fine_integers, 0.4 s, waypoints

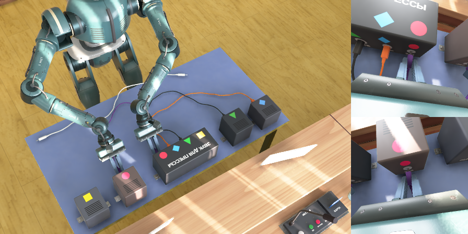R 643 -251 51, 65 0 -76, 2 -100 1, 13. L 642 -71 51, 64 0 -77, 0 -100 0, 13. Base. Camera 1434 -545 1639, -46 33 -82, 53 84 4
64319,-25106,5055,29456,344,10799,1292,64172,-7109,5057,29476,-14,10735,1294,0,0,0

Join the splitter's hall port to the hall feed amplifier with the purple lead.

67285,-25182,4920,29354,336,11054,0,67136,-7053,4838,29450,87,11061,0,-84,15,-4
